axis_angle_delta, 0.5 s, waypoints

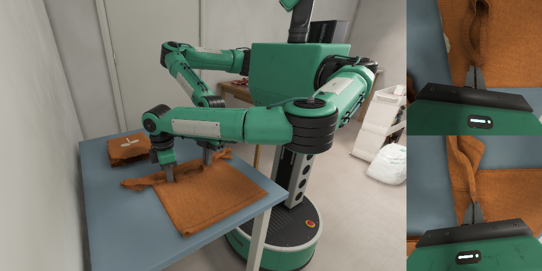R 507 44 21, 7 0 -100, -20 98 -1, 3. L 661 54 18, -8 0 -100, 20 98 -1, 3. Base. Camera 845 564 433, -47 -76 -44, -85 52 0

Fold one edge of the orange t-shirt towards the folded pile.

right position: -0.2 -1.5 2.6; rotation: 0.18 -0.06 -0.98 5.6; gripper: 0.3
left position: -0.1 -1.5 2.4; rotation: 0.21 -0.10 0.97 4.8; gripper: 0.3
base: 0.0 0.0 0.0
